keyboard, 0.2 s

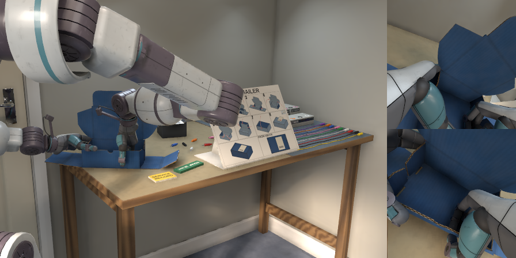R -253 551 1466, -4 90 -43, 9 43 90, 0, tips 22 36 135, 30 56 130, 8 56 78. L -360 504 1537, 96 28 -1, 4 -19 -98, 119, tips 32 32 141, 29 -149 141, 6 -146 144. Base. Camera 557, 0 26 96, 100 -1 0

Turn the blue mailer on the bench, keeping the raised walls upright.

R> a5 s3 e4 L> d1 w5 e4
